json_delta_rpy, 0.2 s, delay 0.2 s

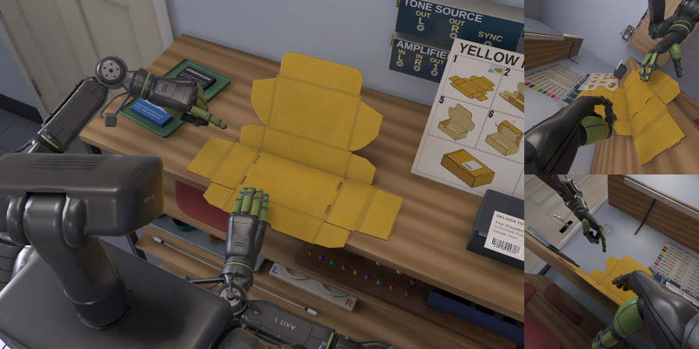R 417 48 771, 76 26 -59, 56 19 81, 96, tips 15 -12 123, 21 106 124, 4 106 126, -13 107 122, -28 104 102. L 547 222 876, 38 -37 -85, -2 91 -41, 0, tips 32 -78 94, 28 -110 122, 5 -40 64, -10 -38 59, -22 -37 54. Base. Camera -128 -346 1704, 55 34 -76, 48 -88 -6

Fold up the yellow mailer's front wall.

{"right": {"position": {"x": -2.2, "y": 0.2, "z": 1.2}}, "left": {"position": {"x": -2.8, "y": 0.1, "z": 1.4}, "rotation": {"roll": 0.0, "pitch": -0.2, "yaw": 0.0}}, "base": {"forward": -33.3, "left": 0.0, "turn_left": 0.1}}
